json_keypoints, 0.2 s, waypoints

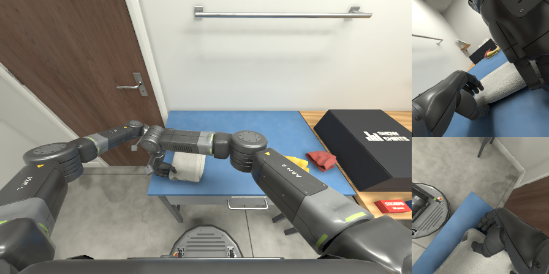R 365 165 196, 0 -52 -86, 0 86 -52, 36, tips 15 21 124, 21 72 125, 4 73 125, -13 72 122, -28 75 109. L 516 149 195, 0 -52 -86, 0 86 -52, 36, tips 15 -21 124, 21 -72 125, 4 -73 125, -12 -73 122, -27 -74 109. Base. Head 0 48. Camera 78 3 771, 66 0 -75, 0 -100 0
{"right": {"points": [364.6, 226.7, 298.5, 365.2, 140.7, 210.2, 365.0, 189.0, 181.1], "thumb": [15.0, 21.1, 124.4], "index": [20.8, 72.3, 125.1], "middle": [3.8, 72.5, 125.2], "ring": [-12.7, 72.2, 121.7], "little": [-27.6, 74.6, 109.4]}, "left": {"points": [515.3, 211.3, 298.1, 515.7, 173.6, 180.7, 515.8, 125.3, 209.7], "thumb": [15.3, -21.0, 124.4], "index": [21.1, -72.1, 125.4], "middle": [3.7, -72.6, 125.3], "ring": [-12.4, -72.7, 121.9], "little": [-27.3, -74.2, 109.1]}, "base": [0.0, 0.0, 0.000], "head": [-0.002, 0.838]}

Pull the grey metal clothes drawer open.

{"right": {"points": [364.5, 230.7, 300.3, 365.2, 143.0, 213.0, 365.0, 194.6, 182.0], "thumb": [15.0, 18.1, 124.4], "index": [20.8, 75.3, 125.1], "middle": [3.8, 75.5, 125.2], "ring": [-12.7, 76.2, 121.7], "little": [-27.6, 77.6, 109.4]}, "left": {"points": [515.4, 215.2, 300.7, 515.7, 178.7, 182.6, 515.9, 128.0, 213.1], "thumb": [15.3, -19.0, 124.4], "index": [21.1, -75.1, 125.4], "middle": [3.7, -74.6, 125.3], "ring": [-12.4, -75.6, 121.9], "little": [-27.3, -77.2, 109.1]}, "base": [0.1, 0.0, 0.000]}
